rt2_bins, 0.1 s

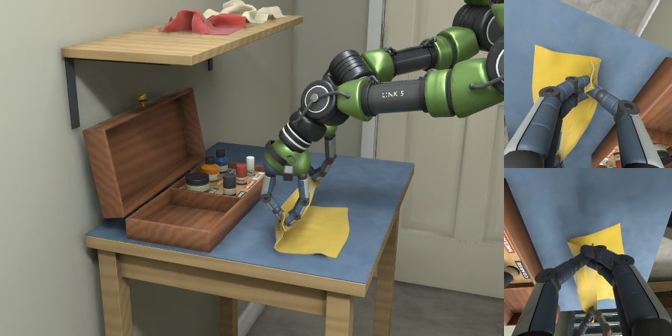R 372 -22 86, 0 1 -100, -100 3 0, 0, tips 0 -5 143, 12 -2 144, -12 3 147. L 384 175 64, 0 -1 -100, 98 21 0, 0, tips 0 6 145, 12 -5 147, -12 -4 147. Base. Camera 92 1270 559, 30 -90 -33, -95 -31 0

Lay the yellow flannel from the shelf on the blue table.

0 123 127 122 128 128 128 255 128 128 128 128 128 128 128 128 128 123 128 126 128 128 128 255 128 128 128 128 128 128 128 128 128 128 128 128
